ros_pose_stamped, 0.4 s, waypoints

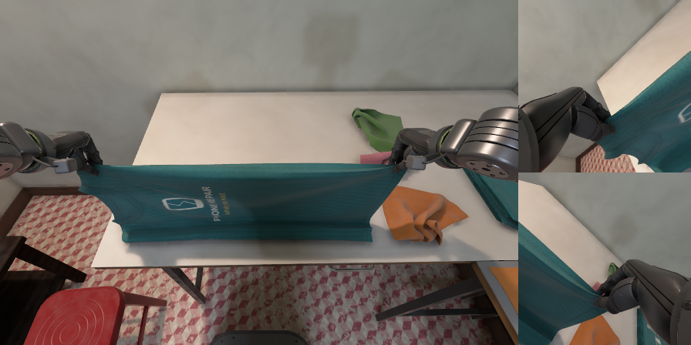R 443 -279 1040, 9 0 -100, 100 2 8, 1, tips 12 29 105, 17 43 106, 2 42 106, -10 38 102, -23 73 92. L 434 331 1041, 8 1 -100, -100 -2 -8, 0, tips 13 -29 105, 19 -42 106, 3 -41 105, -10 -38 103, -23 -40 92. Base. Head 0 52. Camera 128 0 1411, 62 0 -79, 0 -100 0
right_pose: {position: {x: 0.4434, y: -0.2789, z: 1.0400}, orientation: {x: 0.700, y: 0.713, z: 0.028, w: 0.032}}
right_gripper: {position: 0.0008}
right_thumb: {thumb_x: 0.0124, thumb_y: 0.0288, thumb_z: 0.1053}
right_index: {index_x: 0.0175, index_y: 0.0429, index_z: 0.1057}
right_middle: {middle_x: 0.0022, middle_y: 0.0415, middle_z: 0.1061}
right_ring: {ring_x: -0.0104, ring_y: 0.0381, ring_z: 0.1020}
right_little: {little_x: -0.0230, little_y: 0.0735, little_z: 0.0922}
left_pose: {position: {x: 0.4338, y: 0.3309, z: 1.0411}, orientation: {x: -0.714, y: 0.699, z: -0.026, w: 0.034}}
left_gripper: {position: 0.0000}
left_thumb: {thumb_x: 0.0131, thumb_y: -0.0291, thumb_z: 0.1051}
left_index: {index_x: 0.0187, index_y: -0.0423, index_z: 0.1056}
left_middle: {middle_x: 0.0034, middle_y: -0.0409, middle_z: 0.1054}
left_ring: {ring_x: -0.0103, ring_y: -0.0382, ring_z: 0.1026}
left_little: {little_x: -0.0227, little_y: -0.0396, little_z: 0.0917}
base: {forward: 0.0000, left: 0.0000, turn_left: 0.000}
head: {pan: 0.001, tilt: 0.902}

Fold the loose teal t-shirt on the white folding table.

right_pose: {position: {x: 0.4184, y: -0.2789, z: 1.0481}, orientation: {x: 0.700, y: 0.713, z: 0.031, w: 0.029}}
right_gripper: {position: 0.0000}
right_thumb: {thumb_x: 0.0168, thumb_y: 0.0620, thumb_z: 0.0885}
right_index: {index_x: 0.0155, index_y: 0.0229, index_z: 0.0957}
right_middle: {middle_x: 0.0041, middle_y: 0.0321, middle_z: 0.1008}
right_ring: {ring_x: -0.0104, ring_y: 0.0385, ring_z: 0.1017}
right_little: {little_x: -0.0227, little_y: 0.0744, little_z: 0.0923}
left_pose: {position: {x: 0.4089, y: 0.3306, z: 1.0498}, orientation: {x: -0.714, y: 0.699, z: -0.027, w: 0.032}}
left_thumb: {thumb_x: 0.0166, thumb_y: -0.0627, thumb_z: 0.0875}
left_index: {index_x: 0.0148, index_y: -0.0225, index_z: 0.0953}
left_middle: {middle_x: 0.0044, middle_y: -0.0320, middle_z: 0.0997}
left_ring: {ring_x: -0.0102, ring_y: -0.0378, ring_z: 0.1025}
left_little: {little_x: -0.0226, little_y: -0.0395, little_z: 0.0917}
base: {forward: 0.0001, left: 0.0001, turn_left: 0.000}
head: {pan: -0.001, tilt: 0.902}
